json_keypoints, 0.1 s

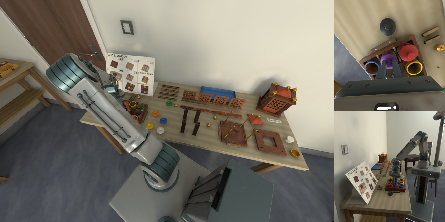R 562 -176 81, -1 -1 -100, 0 -100 1, 16. Base. Head -55 52. Camera -33 89 743, 36 -50 -79, -82 -58 0
{"arm": {"points": [563.6, -175.1, 200.8, 562.3, -157.8, 80.7, 562.2, -194.0, 81.0]}, "base": [0.0, 0.0, 0.000], "head": [-0.953, 0.907]}

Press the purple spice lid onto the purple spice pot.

{"arm": {"points": [563.6, -174.9, 189.8, 562.3, -165.6, 69.7, 562.3, -186.0, 69.9]}}
